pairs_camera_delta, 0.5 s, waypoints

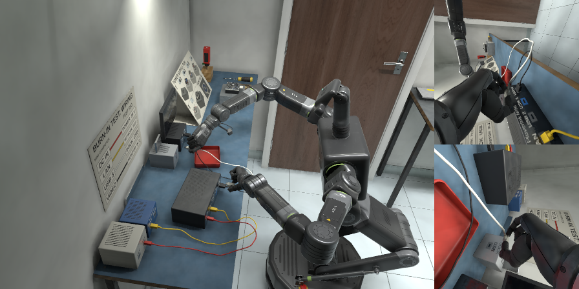R -132 18 1595, -74 47 48, -11 61 -78, 5, tips 18 32 107, 18 60 108, 6 45 62, -10 44 55, -23 42 51. L 53 168 1416, -69 35 63, -38 57 -73, 5, tips 19 -33 106, 19 -60 108, 7 -45 62, -10 -43 56, -22 -42 51. Base. Camera 1112, 2 -78 -62

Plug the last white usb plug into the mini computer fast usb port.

R: position x=-11 y=+26 z=+23 rotation rx=+0.3 ry=-0.1 rz=-0.6 grip=-5 thumb thumb_x=+1 thumb_y=+9 thumb_z=-5 index index_x=+2 index_y=-11 index_z=-7 middle middle_x=+0 middle_y=+0 middle_z=+0 ring ring_x=+0 ring_y=+0 ring_z=-1 little little_x=+0 little_y=+0 little_z=+0 | L: position x=+0 y=+0 z=+0 grip=-5 thumb thumb_x=+1 thumb_y=-6 thumb_z=-5 index index_x=+1 index_y=+8 index_z=-4 middle middle_x=+0 middle_y=+0 middle_z=+0 ring ring_x=+0 ring_y=+0 ring_z=+0 little little_x=+0 little_y=+0 little_z=+0 | base forward=+0 left=+0 turn_left=+0.0
